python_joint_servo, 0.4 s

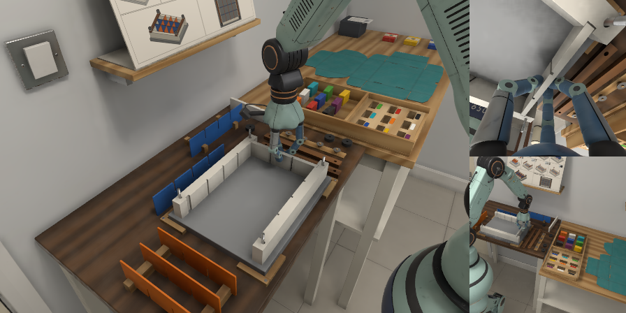R joints 22 26 111 4 40 65, 392 -165 58, -8 2 -100, 0 -100 -2, 3, tips 0 -16 146, 5 4 146, -6 4 145. Torso joints 279. Base. Camera 115 436 554, 46 -65 -61, -82 -57 -2
arm.servo_j([0.379, 0.453, 1.942, 0.066, 0.703, 1.142])
arm.gripper.move(0.003)
arm.move_thumb(0.000, -0.016, 0.146)
arm.move_index(0.005, 0.004, 0.146)
arm.move_middle(-0.006, 0.004, 0.145)
torso.move(0.279)
base.move(0.000, 0.000, 0.000)

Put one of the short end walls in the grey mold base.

arm.servo_j([0.379, 0.455, 1.943, 0.067, 0.700, 1.141])
arm.gripper.move(0.004)
arm.move_thumb(0.000, -0.018, 0.146)
arm.move_index(0.007, 0.005, 0.146)
arm.move_middle(-0.008, 0.005, 0.145)
